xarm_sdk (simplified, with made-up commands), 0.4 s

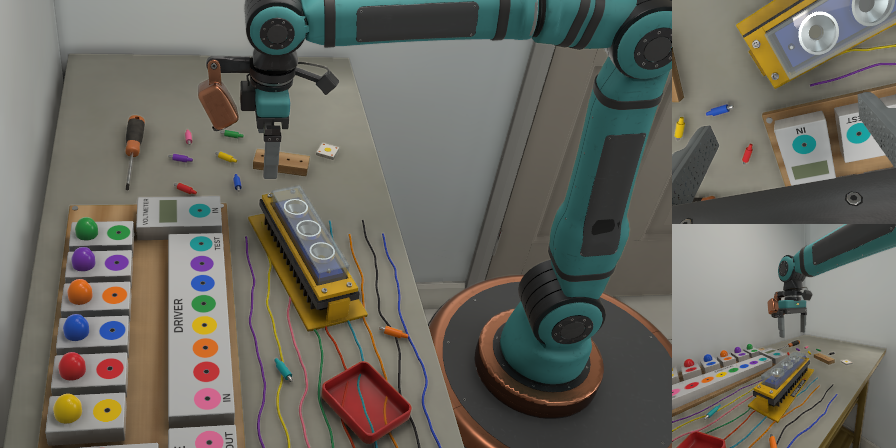R 652 -9 165, 0 1 -100, 0 100 1, 110. Camera 772 1084 971, -17 -74 -65, -99 13 10
arm.set_servo_cartesian([652.0, -9.4, 164.8, 179.7, 0.0, -180.0])
arm.set_gripper_position(850)

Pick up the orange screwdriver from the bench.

arm.set_servo_cartesian([634.4, -130.4, 164.4, 180.0, 0.0, -180.0])
